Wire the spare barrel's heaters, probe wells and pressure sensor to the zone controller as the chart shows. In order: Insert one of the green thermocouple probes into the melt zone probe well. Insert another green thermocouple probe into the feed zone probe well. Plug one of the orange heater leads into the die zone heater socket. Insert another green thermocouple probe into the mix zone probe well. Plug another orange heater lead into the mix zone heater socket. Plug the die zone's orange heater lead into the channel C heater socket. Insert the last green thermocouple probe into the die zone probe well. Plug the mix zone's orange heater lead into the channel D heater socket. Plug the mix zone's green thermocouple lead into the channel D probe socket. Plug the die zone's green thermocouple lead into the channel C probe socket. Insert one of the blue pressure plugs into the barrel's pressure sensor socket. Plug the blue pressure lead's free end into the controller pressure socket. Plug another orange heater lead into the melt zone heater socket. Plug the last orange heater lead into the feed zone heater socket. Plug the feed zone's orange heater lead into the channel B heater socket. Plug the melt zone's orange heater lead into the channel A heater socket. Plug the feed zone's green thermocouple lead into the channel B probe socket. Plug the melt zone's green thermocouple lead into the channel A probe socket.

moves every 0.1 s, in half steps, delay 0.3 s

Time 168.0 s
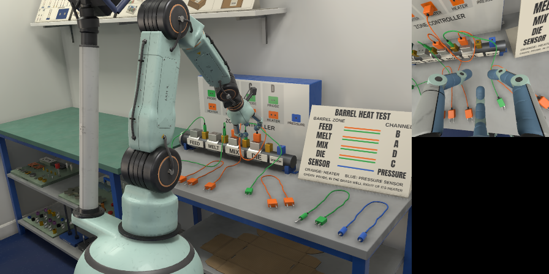C518 R534611597532577555536544418032t500475646i520512645m480512645e471506510

R552536394459474502500t500499501i503502501
R553536395459474505500
R555540397459474507500
R555544399461478509500
R555550405463482513500
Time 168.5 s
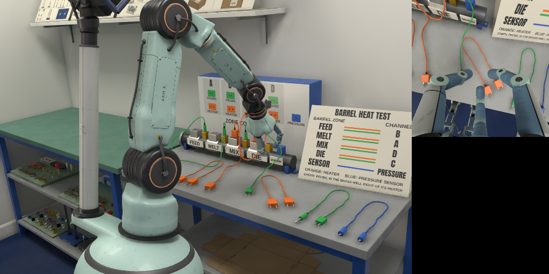C518 R546620567521592533560514421034t500475647i522512646m478513646e477507511

R554554407466486515500
R550560414471492515500
R544566424477498515500
R535568441485502514500
R525566458491506511500
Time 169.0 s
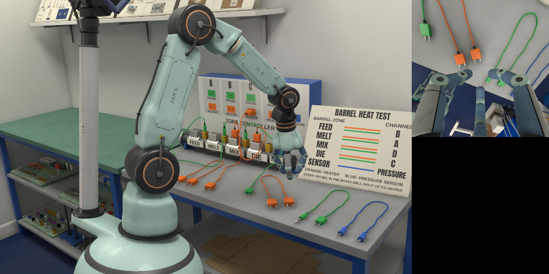C518 R560633541506600505573499431035t500475647i522513646m478513646e495515516

R515552473493506508500
R507536485496504505500
R502518494
hold
hold
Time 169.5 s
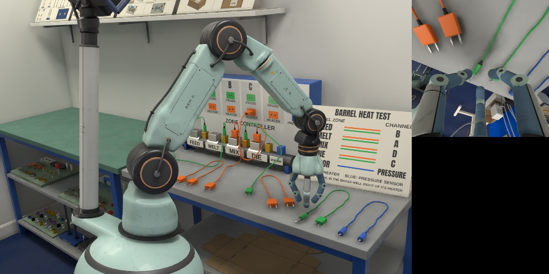C518 R567649528495600495571500429035t500475647i522513646m478513646e510524518

hold
R496512502500498500500
R495524503500496500500
R495530503500496500500
R496532502500496500500
R497526500
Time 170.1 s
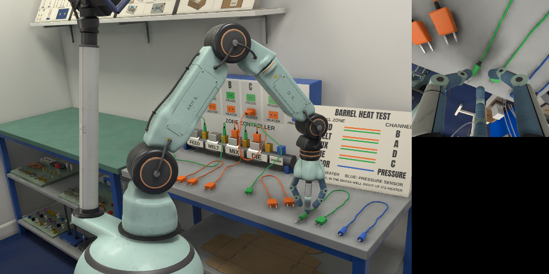C518 R566652528495600495571500430035t500475647i522513646m478513646e512526519

R498518499t500505500i496498501m504498501
R500508500
R500504500t500506500i496498500m504497500
R500504500t500506500i495497500m505497500
R500506500t500505500i495497500m505497500
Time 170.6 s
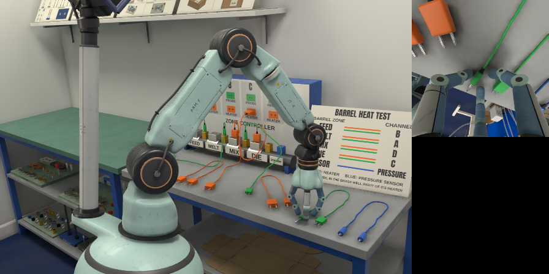C518 R565659529495600495573500431031t500477647i521512647m480512647e515528520

Rt500506500i495497500m505497500
R498506499t500501499i499500500m502499499
R498508499t500506497i494496497m507495496
R498510499t500511494i487492493m513491492
R498510499t500515492i483490490m516489490
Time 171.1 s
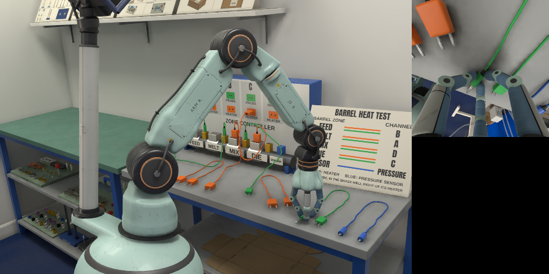C518 R566659529496600495573500431019t500483647i515509647m485509648e515528520

Rt500514493m512491492
Ri487489491m507492495
Ri488488492m505491496
R498506499
R498502499i488487491
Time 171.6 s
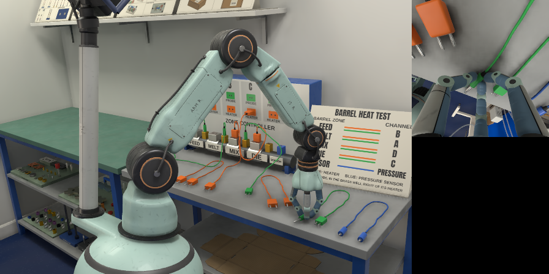C518 R566659529495600495573500431010t500485646i511509645m493507643e515529520

R498492499
R498484499i489486491m505491496
R500478500t500512494i495489495m499495499
R501478498
R501486498t500513494
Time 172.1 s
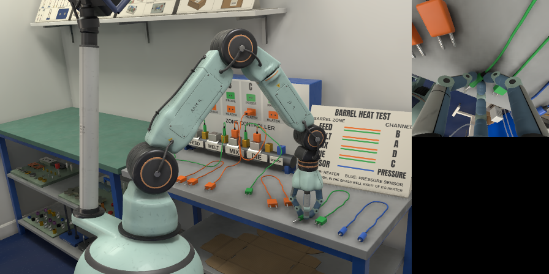C518 R565658529495600495573500431010t500484646i511508645m492506644e514528520

Rm500495499
hold
Rt500514493i496489495m499495499
R499498502
R492486509501498498500
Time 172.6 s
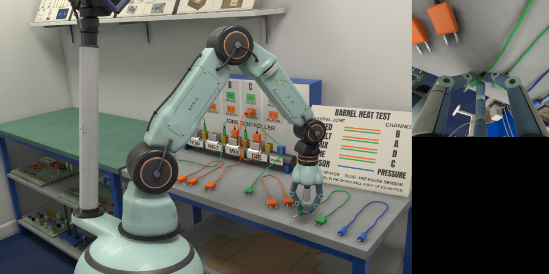C518 R565655528495600495573500431011t500484646i511508645m491506644e512526519

R483468520504494493500
R467446538507490482500
R453430555512486471500
R448426566518484460500
R447428573523484454500t501516492i494489495m500494500
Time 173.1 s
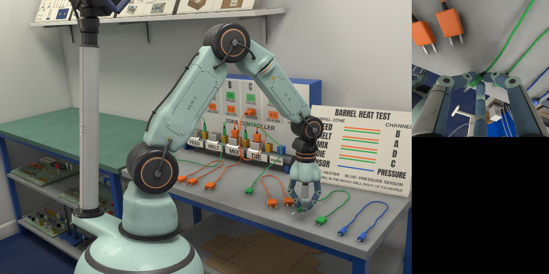C518 R564651531498600496574499433011t500484646i511507645m491506644e509523519

R451436582530482452500t501518491i492487494m501492499
R454442587536480452500t501518490i491486492m503491497
R457448590538482456500t501517491
R459452597542482460500t501514492m504490495
R460454608547480464500
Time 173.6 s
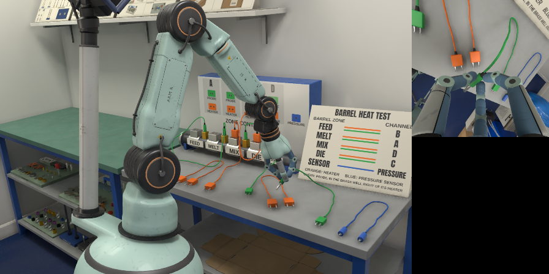C518 R551631552538591520580479443010t500485646i510506645m490506645e476507511

R465460612549480468500
R474470610548482472500
R482474613548482475500t501514492i493488493
R489480614547482479500
R496488615544484482500
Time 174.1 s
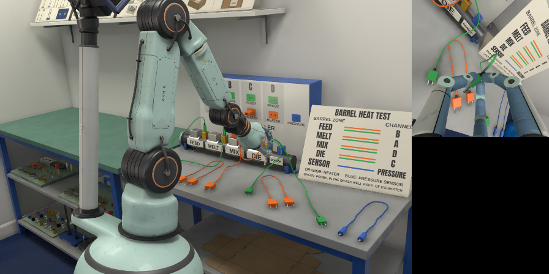C518 R542618580558557558580473446009t500486645i510506644m490506645e475507513

R507500614539486486500
R517510609535488487500t501515492m503490496
R526518593525492490500
R531522574516496493500
R528520550510498495500
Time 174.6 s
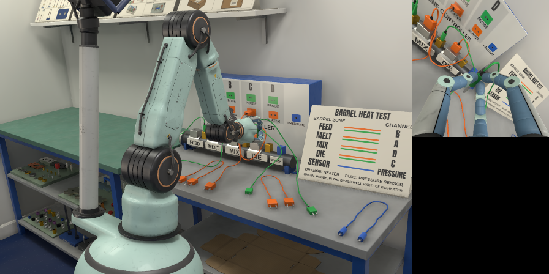C518 R540613608556524579583479448009t500486645i510506644m490506645e486517531

R519516530
R511510512
hold
hold
Ri494488494
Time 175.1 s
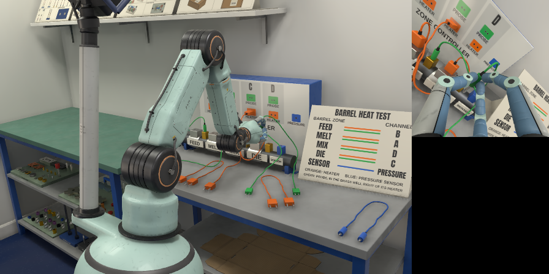C518 R546616626554509584584481449009t500486645i510506644m490506645e495530546

hold
hold
R509492502501500498500
R515482505503500500500
R523470507506500500500
R532462509507500498500
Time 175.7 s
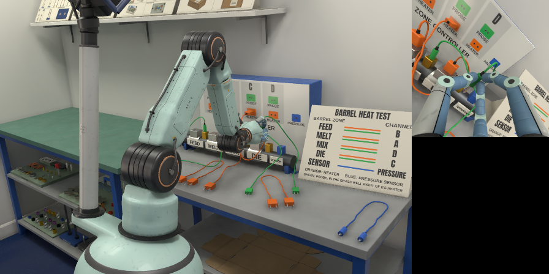C518 R547617626554509584584481449009t500486645i510506644m490506645e495530546

R535470517
R534482524504500498500
R535494530
R532502533
R523504528
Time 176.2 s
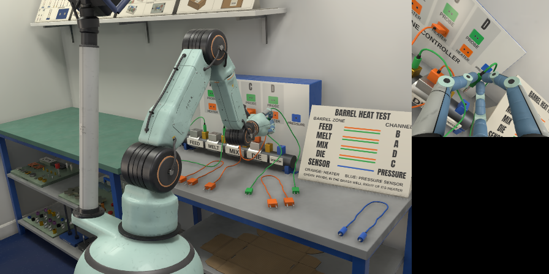C518 R554609629554505584584482448009t500486645i510506644m490506645e496528544

R516502519
hold
R502500501
hold
hold
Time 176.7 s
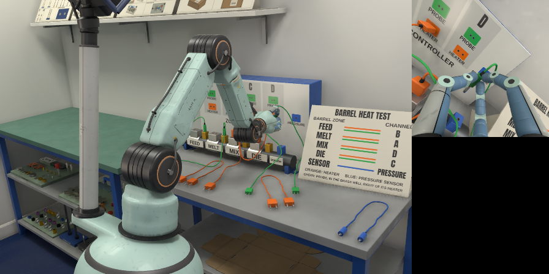C518 R561609636554504584583483448009t500486645i510506644m490506645e499533546

R500510500
R500520500t501515492m504489495
R500532500
R500540497
R498542496
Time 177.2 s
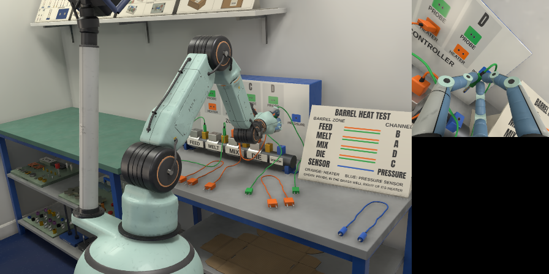C518 R561611636554504584583483448009t500486645i510506644m490506645e500533547

R497542495
R491532489
R484522481
R478512473
R474508469
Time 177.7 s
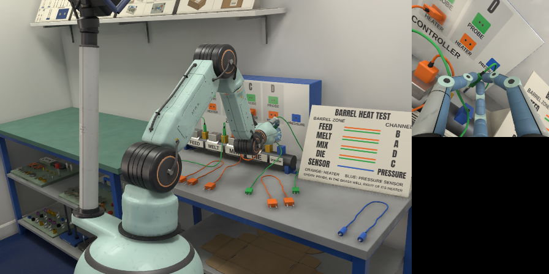C518 R560622634554504584583483448009t500486645i510506644m490506645e503540552

R471508467
R468512467
R468514467
R465516467
R465516467
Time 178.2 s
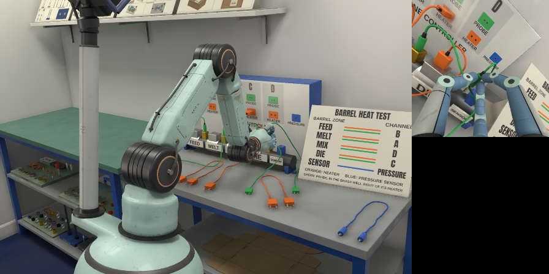C518 R554624627554504584583482448009t500486645i510506644m490506645e503539551

R468514467
R472504474
R482490484
R493470496
R502456507
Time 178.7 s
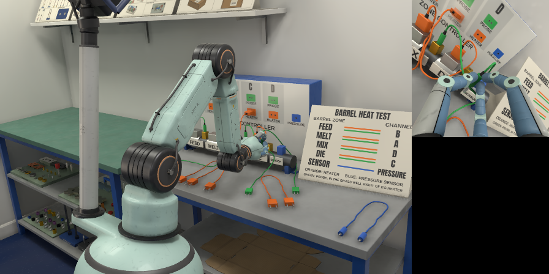C518 R544628617554504584583483448009t500486645i510506644m490506645e502539552

R510456516
R515466523
R523484535t501515492i495488495
R529496546
R526502541
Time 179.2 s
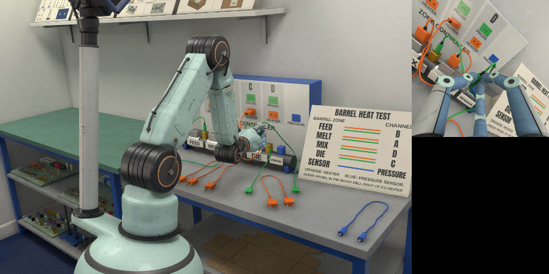C518 R545619620554504584583482448009t500486645i510506644m490506645e498532547

R519502530
R508502515
R502500504
hold
hold
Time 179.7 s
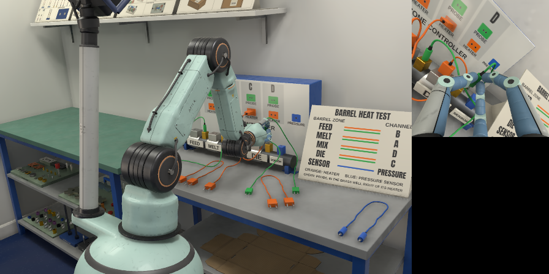C518 R550618629554504584583482448009t500486645i510506645m490506645e499534549

hold
R506502508
R511504518
R515508526
R515510529
R510514525
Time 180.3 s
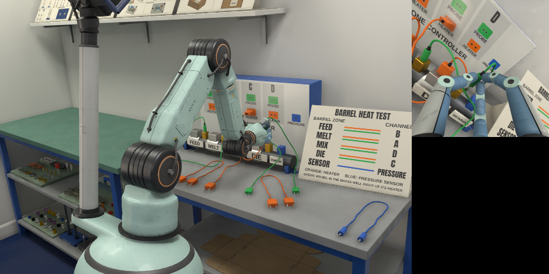C518 R552619631554504584583482448009t500486645i510506645m490506645e499536550

R505514515
hold
hold
hold
R497504500
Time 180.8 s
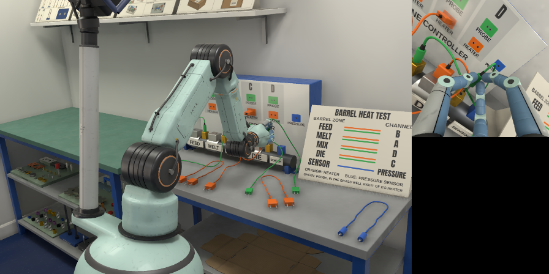C518 R554622636554504584583483448009t500486645i510506645m490506645e500539553

R497508500500502497500
R497512500
R497514500
R497516500501500498500t500511495i490494493m512493492
R500516500t500507498i495497497m507496496
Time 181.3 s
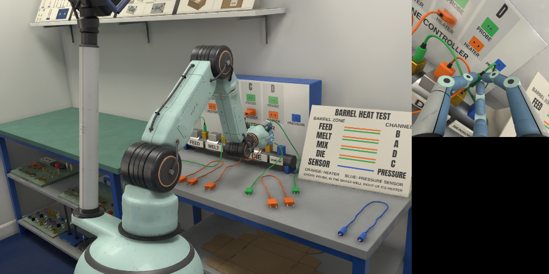C518 R554623636555503584583481447009t500486645i510506645m490506645e501541554

R500516500
R500516500t500508497i495495496
R500514500t500509496i493494496m506494496
R500512500t500505498i497496498m501496499
R500510500
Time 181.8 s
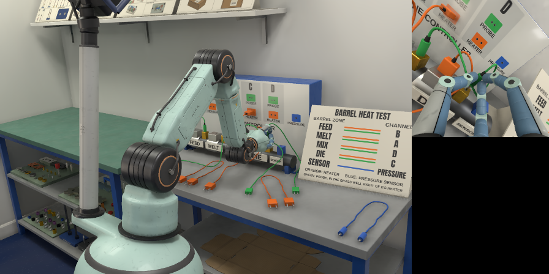C518 R553627636555502584583481447009t500486646i510508645m493508644e502544556

hold
hold
R500510500
R500516500
R502522501
R502526501t500503499i494496497m502496499
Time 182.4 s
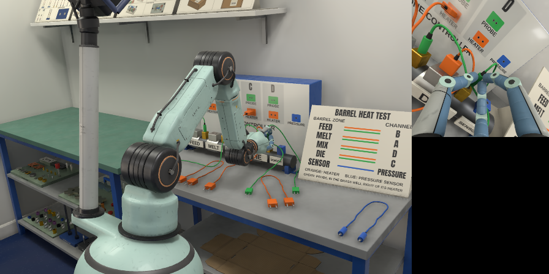C518 R553628636555502584583481447009t500486646i510508645m493508644e502546557

R502526504499500502500t500504498i490495495m502496498
R502524504t500504498i486494494m503496498
Rt500505498i482492492m503497498
R503512505t500505498i479491491m504497498
R503504505t500506498i477490490m504496497
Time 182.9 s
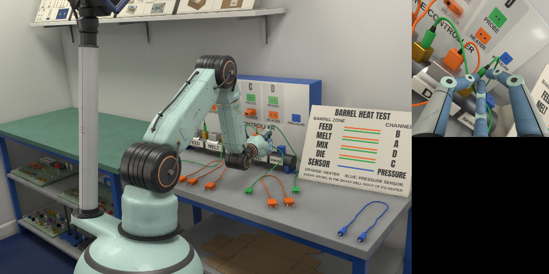C518 R553632635555501584582481446009t500490644i521509648m496504643e504549559

R503498505t500507497i476489489m505496496
R503498505t500508496i476489488m506495496
Rt500509495i477488487m507495495
Rt500510495i477488487m507494495
Rt500510494i477487486m508493494
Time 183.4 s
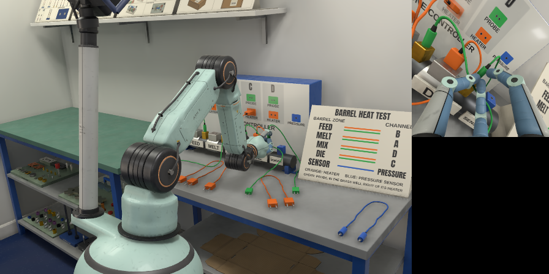C518 R553632635555501584582482447007t500491645i519509648m497503642e504548559

Rt500511494i476486485m508493493
R505506504t500512494i475486485m509493493
R505502504
Rt500505496i482490489m501496497
Rt500493500i497497496m488504503
Rt500484502i507503499m479509505
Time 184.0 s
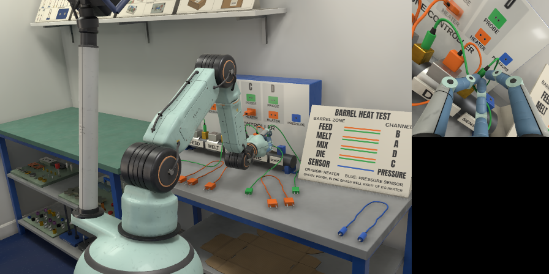C518 R553631635554501584583482447004t500492644i515509648m500503641e503547558

Rt500483503i508505500m481509505
Ri507505500
Rt500493501m493504501
Ri501501500m496502501
Rt500497501
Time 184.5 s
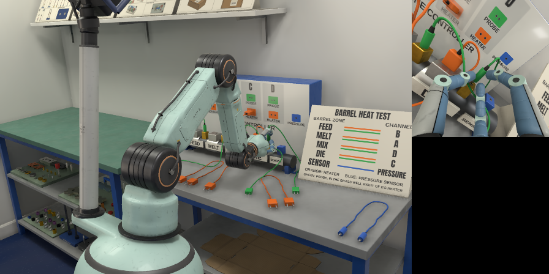C518 R553631636555502584583481447029t500477646i520512646m482511646e503548558

Rt500502499i497498499m503498499
Rt500508498i492495497m509495497
Rt500512496i487492495m514492494
Rt500510497
Rt500503500i495497499m503498500
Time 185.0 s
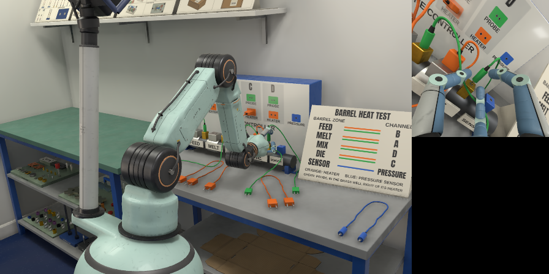C518 R553631636555503584583481447030t500476646i520512645m481511645e503547558

Ri497499499
Rt500490503i506504502m488507505
Ri507505503
Rt500493502
Rt500496501i502501501
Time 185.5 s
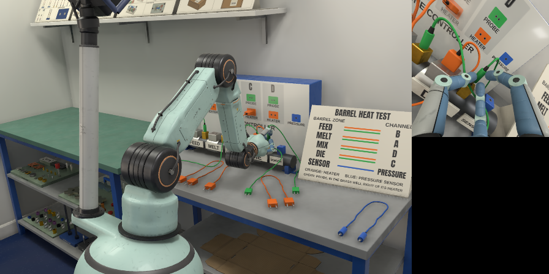C518 R553631636555502584583481447017t500483644i517509645m488507643e503547558

hold
R502498501i499499499
R503494505496500505500
R506490508492500506500
R509486508492500506500t500499501
R509488508492500506500
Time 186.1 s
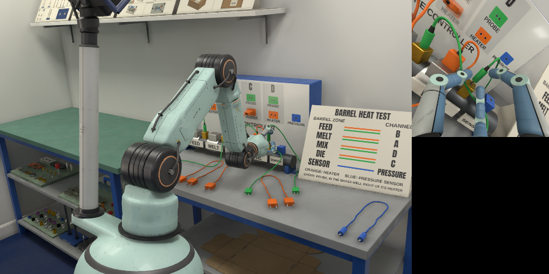C518 R553631636555503584583481447035t500474646i523513647m479512646e503547558

R506492505
hold
hold
Rt500506499i496498500m504498500
hold
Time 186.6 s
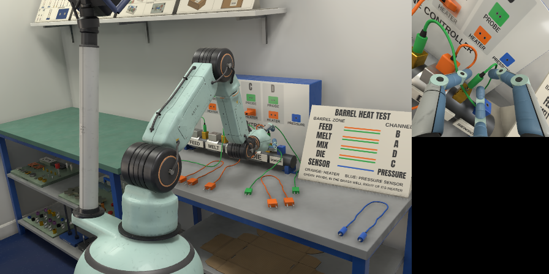C518 R555629638554511583584482448035t500474647i522513646m478512646e502542555

Rt500506500i496498500m504498500
Rt500505500i496497500m504497500
Rt500505500i496497500m504497500
Rt500500499i496497500m504497500
Rt500499500i495498500m505498500
Ri495498500m505498500
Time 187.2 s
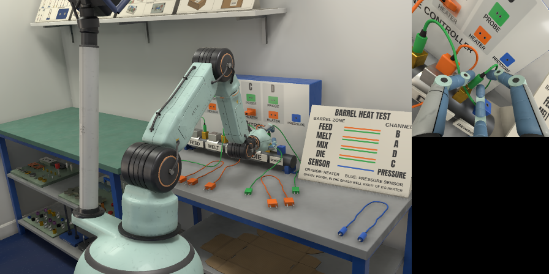C518 R555629638554511583584482448022t500481647i517510647m483510647e502542555

Ri495497500m505497500
Ri499499500m505497500
Ri500500499m505497499
Rt500507497i491495495m508495495
Rt500518491i477487485m520488485
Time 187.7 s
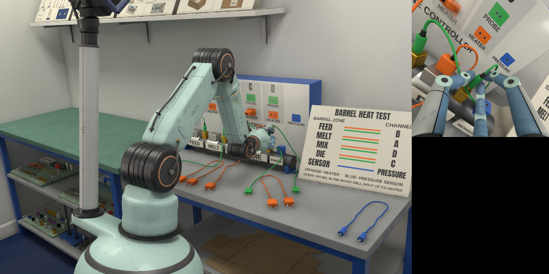C518 R555629638554511583583482448015t500480647i512507648m490506647e502542555

Rt500522488i473485481m523486481
Rt500522488i476484481m522486481
Rt500524487i475483479m524484479
Rt500526485i473482476m527483476
Rt500527484i472482474m528482474
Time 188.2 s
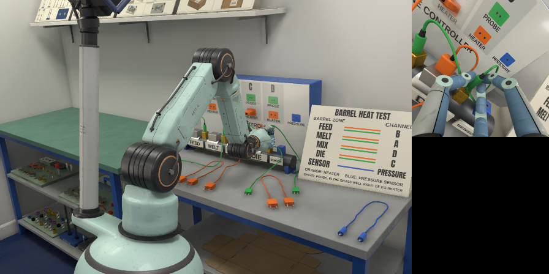C518 R556629638554511583584482448005t500483646i506505645m495504644e502542555

hold
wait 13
R498506496
R498514496
R498524496499500502500
R497532497
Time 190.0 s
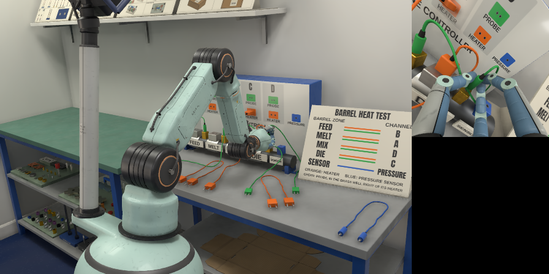C518 R556629638554510583584483448004t500484646i505505645m496504644e502543555

R497536495
R495534490i470483474
hold
R493524486i469484473
R493516486
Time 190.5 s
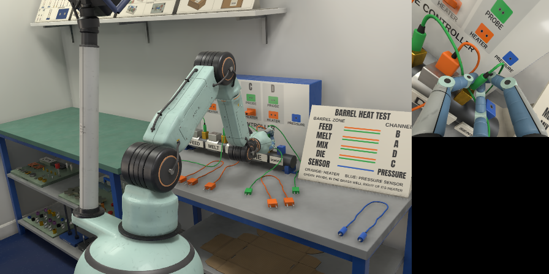C518 R556632639554509583583483448000t500487645i507503645m498502643e503545557

R493510486
R493508486
hold
Rm526485475
hold
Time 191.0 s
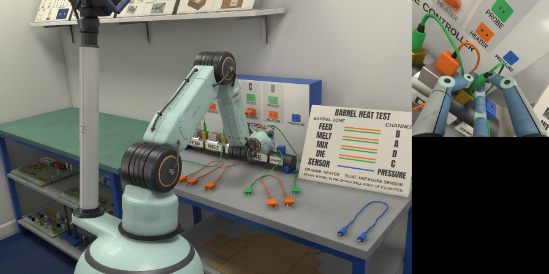C518 R556631639554510583584483448000t500487645i507502645m498501643e503545557

Ri470485474m526485476
Rt500515491i479490484m517490485
Rt500500498i498501497m497502498
Rt500489502i513509502m482510503
Rt500487502i515509502m480511503
Rt500489501i513507502m480510503
Rt500491501i507504501m484508502
Rt500494501m489506501
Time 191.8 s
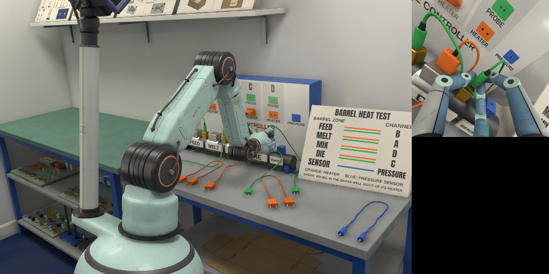C518 R556632638554511583584483448015t500481646i512508645m490507644e503545557

R500502500
Rt500503499i495497498m503500499
Rt500510497i488493495m513495496
Rt500515494i481489491m521490492
Rt500514494i482490490m520490491
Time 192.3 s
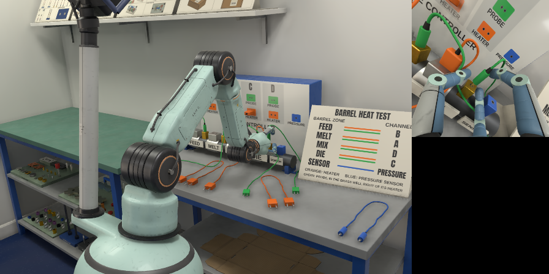C518 R555633638554511583584483448040t500472647i522513647m473513646e502545557

R500498500t500506498i494495497m506497498
Rt500499501i506500503m493504505
R498496499t500496503i511503506m488506507
Ri510502505m490505505
R500496500t500499501
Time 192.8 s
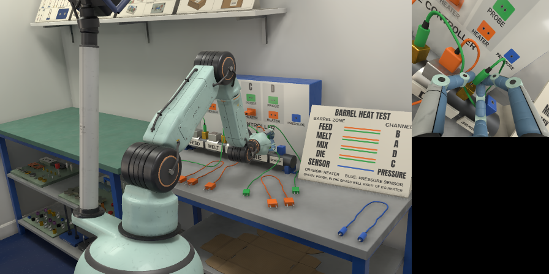C518 R555633638554511583584483448013t500480644i508508642m490506641e503545557

R500496500i501500500
R500496500
R498496499
R495494493
R492492488
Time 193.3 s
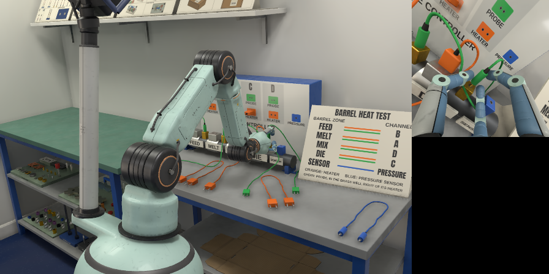C518 R555632638554511583584483448026t500478646i516510646m481511646e502544556

R490492487
R492494488
R495496493
hold
R500500500t500496501i506503501m498501501
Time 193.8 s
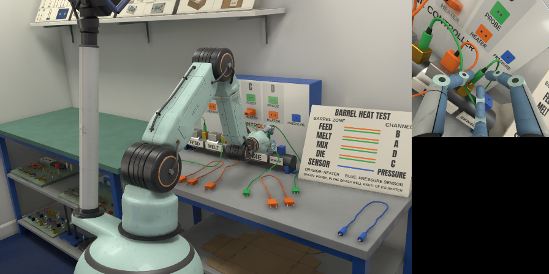C518 R553630635554511583584483448027t500478646i516510646m480511646e501542555

hold
Rt500497500m498501500
hold
hold
R497500495
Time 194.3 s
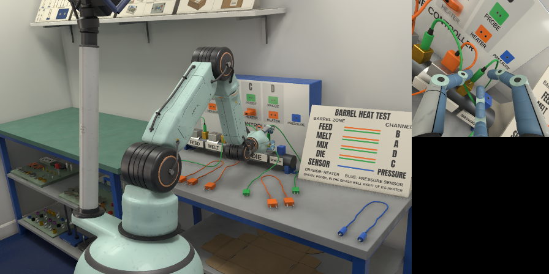C518 R553630635554511583584483448033t500475647i521512647m479512647e501542555

R492498488
R484496473
R472496455
R467490443498494499500
R467482437494484498500
R482472450491470492500
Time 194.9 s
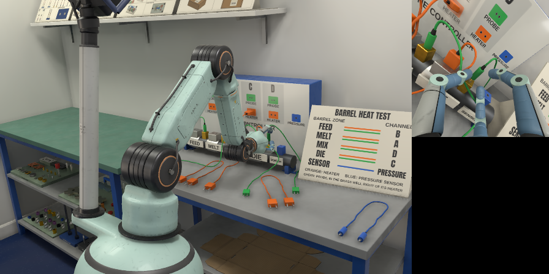C518 R551629630554511583584483448035t500474646i522513647m478513646e500539553

R500464469489454482500
R515464489484444473500
R524470502480440465500
R528474511478438458500
R528478513478440452500
